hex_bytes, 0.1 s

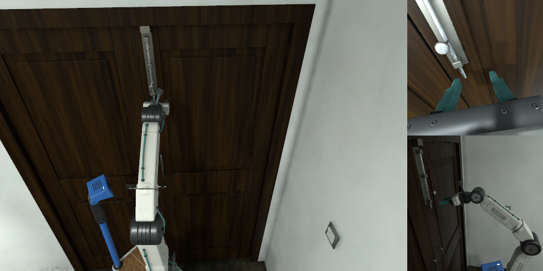R -213 649 1135, -3 26 97, 100 7 1, 56. Camera 2318, 0 60 80, 100 0 0

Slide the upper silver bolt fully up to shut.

8AE78883F82E8AB7D97DF
